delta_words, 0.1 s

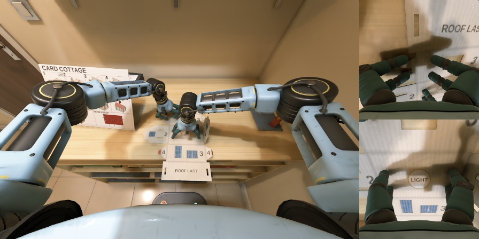R 33 541 303, 0 100 0, 100 0 -2, 112, tips 19 -66 132, 19 66 131, -19 66 131, -19 -66 131. L -50 551 421, 26 97 -1, 97 -26 -1, 35, tips 19 26 110, 19 -26 110, -19 -25 109, -19 26 110. Base. Head 0 54. Camera 554, 0 81 59, 100 0 0

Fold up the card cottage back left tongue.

R right 1 down 13 tipnear 1 close 11t500505501i500490503m500488504r500509503 L left 4 up 18 near 6 tipaway 0t500500499i500499500m500499500r500500500 B500500500
